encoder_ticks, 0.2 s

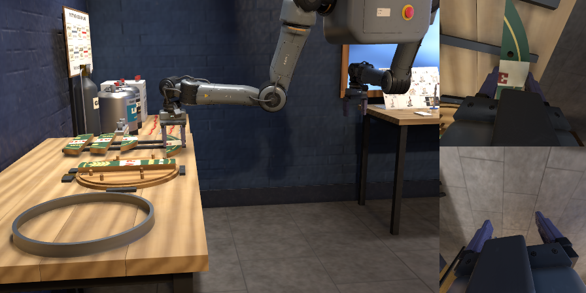R joints 19 4 15 80 -7 -99 -9, 529 -364 857, 0 0 -100, 0 -100 0, 94. L joints 12 6 64 89 -22 -99 -56, 319 610 849, 7 -2 -100, -26 -97 0, 56. Torso joints 507. Base. Camera -1213 1019 1208, 91 -35 -23, -36 -93 -2
2264,2094,2217,2954,1971,922,1950,94,2181,2115,2771,3060,1793,917,1410,56,507,0,0,2048

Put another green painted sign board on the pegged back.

2264,2094,2216,2953,1971,922,1950,94,2180,2117,2764,3064,1794,910,1414,46,507,0,0,2048
